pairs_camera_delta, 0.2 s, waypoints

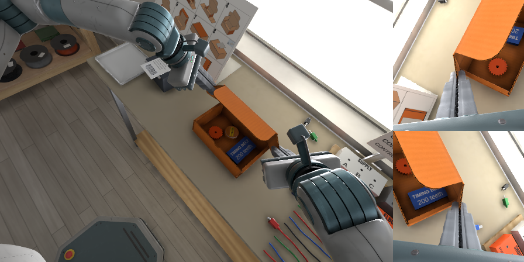R 214 53 512, 12 -16 98, 98 -16 -14, 2. L 52 -126 587, 54 30 79, -25 95 -20, 2. Base. Camera 601, 9 -46 -88

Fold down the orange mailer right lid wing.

R: position x=-10 y=+0 z=+3 rotation rx=+1.7 ry=+3.3 rz=+15.4 grip=-2 | L: position x=-1 y=+11 z=-1 rotation rx=-3.2 ry=-4.8 rz=-14.4 grip=-2 | base forward=+0 left=+0 turn_left=+0.0
